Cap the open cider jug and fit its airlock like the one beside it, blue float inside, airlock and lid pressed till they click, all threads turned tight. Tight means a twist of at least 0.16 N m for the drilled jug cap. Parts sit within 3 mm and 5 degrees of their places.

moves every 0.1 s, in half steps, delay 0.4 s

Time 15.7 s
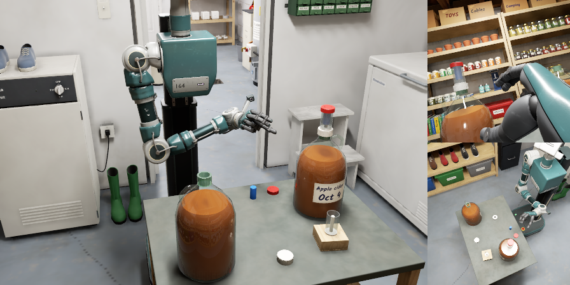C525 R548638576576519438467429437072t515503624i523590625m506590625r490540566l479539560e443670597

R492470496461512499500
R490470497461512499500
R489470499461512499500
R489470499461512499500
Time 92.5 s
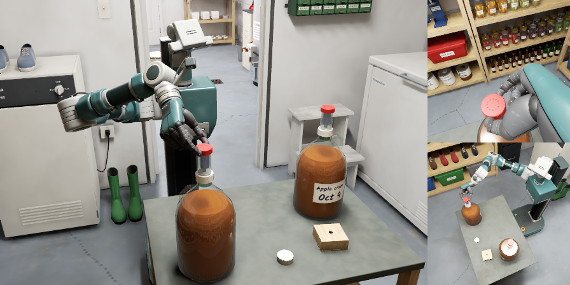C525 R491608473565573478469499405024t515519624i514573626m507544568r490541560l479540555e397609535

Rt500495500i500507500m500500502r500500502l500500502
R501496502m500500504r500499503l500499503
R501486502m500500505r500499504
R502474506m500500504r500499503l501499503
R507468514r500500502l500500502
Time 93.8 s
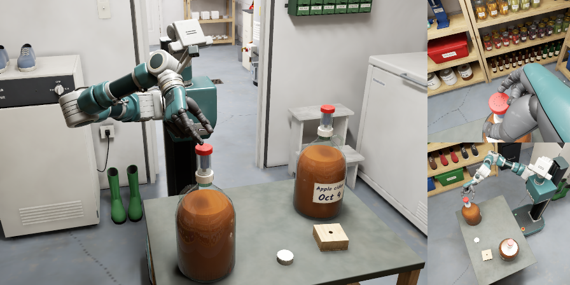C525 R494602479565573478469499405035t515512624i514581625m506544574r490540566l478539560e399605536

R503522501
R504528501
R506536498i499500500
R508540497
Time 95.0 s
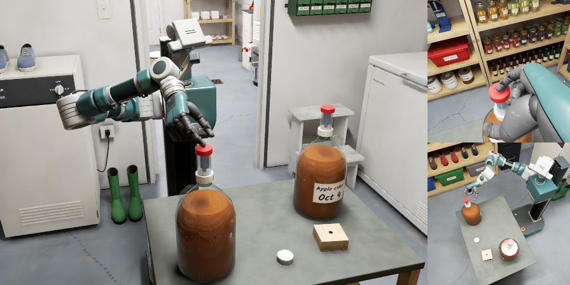C525 R494606482566571474469494405036t515512624i519582625m506544574r490540566l478539560e396608536

R505496496i493502500
R498476501i493502500
R475462508
R445454523i499502500
R423458533502500499500i502500500
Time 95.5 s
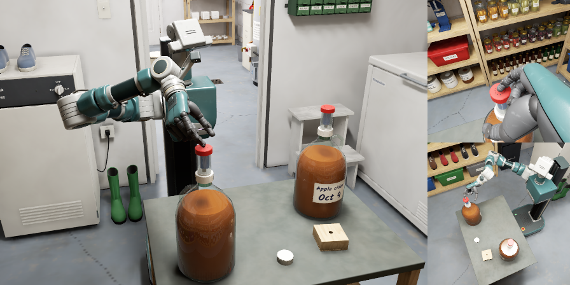C525 R494605482565572475469495405038t515510624i516582625m506544574r490540566l478539560e397608536

R416464533
R425470528
R436474524i501500500
R452482519503498501500
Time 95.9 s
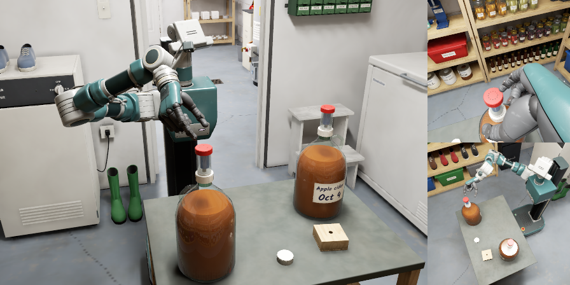C525 R487599483565573478469499405040t515509624i512585625m506544574r490540566l478539560e395605538

R465486514
R480490509
hold
R499498504
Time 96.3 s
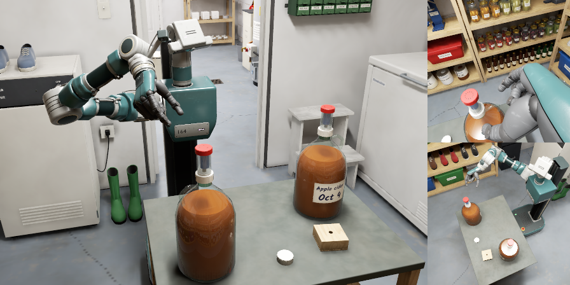C525 R472593488565573478469499405040t515509624i515584625m506544574r490540566l478539560e384605544

hold
hold
hold
hold
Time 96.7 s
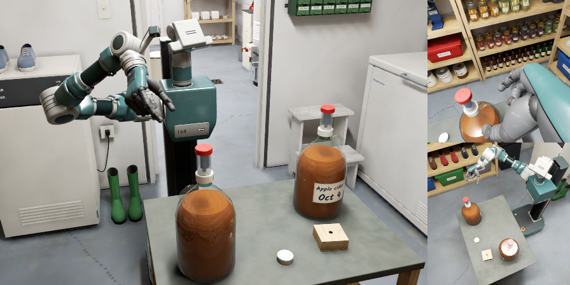C525 R468591490565573480470500405040t515509624i515584625m506544574r490540566l478539560e381606546

hold
hold
hold
hold
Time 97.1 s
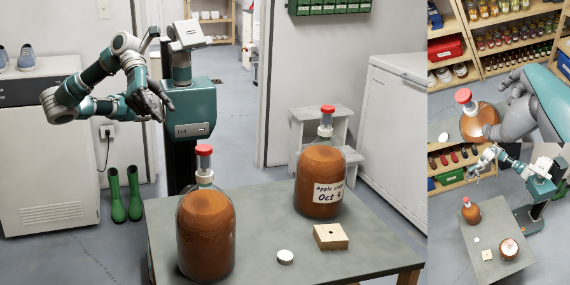C525 R468591490565573480470500405040t515509624i515584625m506544574r490540566l478539560e381606546

hold
hold
hold
hold
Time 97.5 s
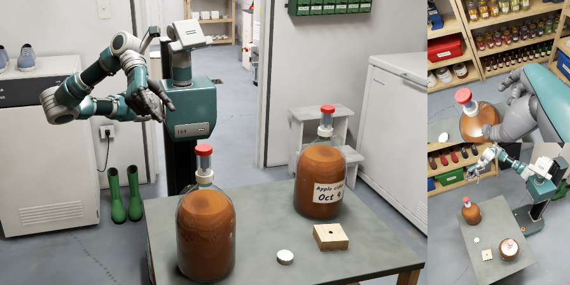C525 R468591490565573480470500405040t515509624i515584625m506544574r490540566l478539560e381606546

done
